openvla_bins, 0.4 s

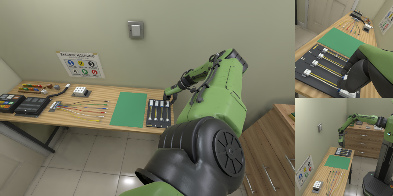R 138 34 812, -5 78 62, -99 -10 4, 5, tips 16 32 124, 16 61 126, 6 44 74, -10 40 66. Head -55 48. Camera 1504, 0 -67 -74

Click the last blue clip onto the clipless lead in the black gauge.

136 126 121 120 122 127 89 128 112 128 128 145 128 128 128 128 128 128 128 128 128
